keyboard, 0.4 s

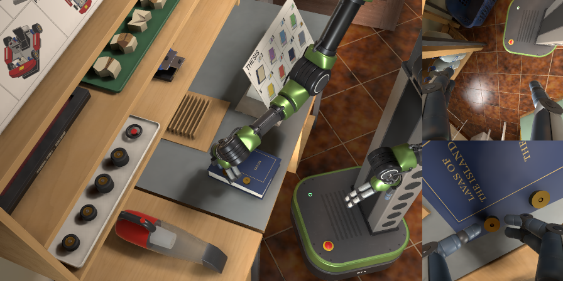R -57 1430 796, 3 100 -2, 61 -4 -79, 35, tips 0 -27 129, 12 26 131, -12 26 130. L 412 1412 667, -27 96 -6, 94 28 22, 126, tips 0 75 145, 12 -74 147, -12 -74 147. Base. Camera 1485, -6 84 55, 100 8 0

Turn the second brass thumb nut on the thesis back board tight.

R> s1 q47
